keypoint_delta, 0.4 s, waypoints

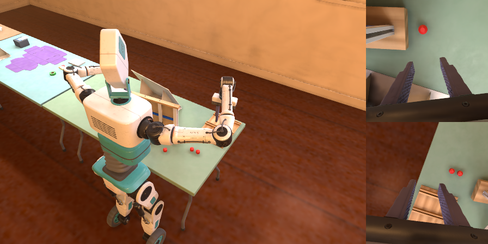R 227 971 1103, 0 100 0, -93 0 37, 46. L -444 1163 1582, 8 100 1, -96 7 26, 53. Base. Camera 1334, 0 66 75, 100 -1 0

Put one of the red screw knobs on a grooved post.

R500500500 L508619440480496487485507509 B500500500
